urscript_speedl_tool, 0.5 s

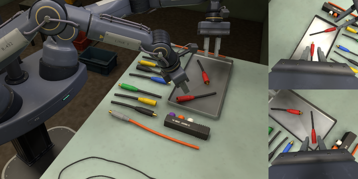R 183 561 650, 48 87 14, 28 0 -96, 29. L 306 509 790, -2 87 -50, -100 -1 3, 29. Camera 640, 0 66 75, 100 -1 0

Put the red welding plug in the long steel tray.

speedl(in_tool([-0.040, -0.012, -0.140, 0.00, 0.00, 0.00]), a=5) # right
rq_move(187) # right
speedl(in_tool([0.000, 0.000, 0.000, 0.00, 0.00, 0.00]), a=5) # left
rq_move(189) # left
